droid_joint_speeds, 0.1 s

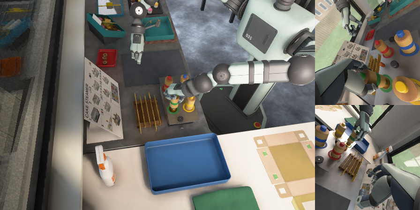R joints 128 36 36 77 20 -38 -79, 602 -226 199, -1 0 -100, 60 80 0, 24, tips 13 14 90, 14 65 91, 6 36 62, -8 34 55. L joints 117 18 53 82 25 -22 -72, 577 19 160, 1 0 -100, -47 88 0, 28, tips 12 -19 104, 19 -60 105, 5 -59 105, -9 -36 47. Torso joints 568. Base. Camera 968 436 929, -33 -46 -82, -84 54 4

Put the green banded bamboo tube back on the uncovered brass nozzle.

[0.00, 0.00, 0.00, 0.00, 0.00, 0.00, 0.00, 0.70, 0.000, 0.000, 0.000, 0.000, 0.000, 0.000, 0.000, 0.000, 0.000, 0.000, 0.000, 0.000, 0.00, 0.00, 0.00, 0.00, 0.00, 0.00, 0.00, 0.83, 0.000, 0.000, 0.000, 0.000, 0.000, 0.000, 0.000, 0.000, 0.000, 0.000, 0.000, 0.000, 0.000, 0.000, 0.000, 0.00]
